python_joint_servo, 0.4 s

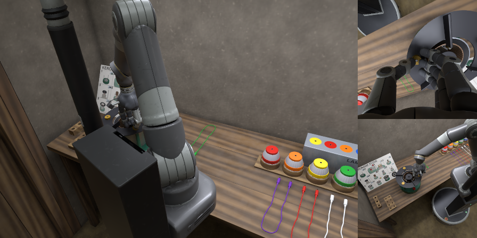R joints -65 23 4 113 -15 49 -24, 238 464 1031, 0 3 -100, 16 99 3, 7, tips 0 -17 176, 30 15 178, 0 13 178, -30 15 178. Torso joints 836. Base. Camera -282 -444 1764, 53 61 -58, 71 -70 -8
arm.servo_j([-1.140, 0.403, 0.071, 1.972, -0.256, 0.859, -0.411])
arm.gripper.move(0.007)
arm.move_thumb(0.000, -0.017, 0.176)
arm.move_index(0.030, 0.015, 0.178)
arm.move_middle(0.000, 0.013, 0.178)
arm.move_ring(-0.030, 0.015, 0.178)
torso.move(0.836)
base.move(0.000, 0.000, 0.000)

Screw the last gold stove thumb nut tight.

arm.servo_j([-1.332, 0.434, -0.148, 1.964, -0.152, 0.860, 0.371])
arm.gripper.move(0.012)
arm.move_thumb(0.000, -0.016, 0.176)
arm.move_middle(0.000, 0.018, 0.181)
torso.move(0.835)
